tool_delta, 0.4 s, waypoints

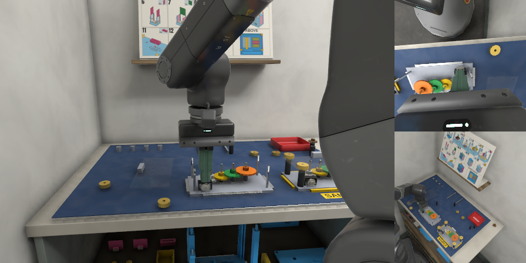R 17 226 489, 0 100 0, -99 0 -11, 0. Base. Camera 1074, 0 25 97, 100 0 0

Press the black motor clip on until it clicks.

R526501506500500502500 B500500500
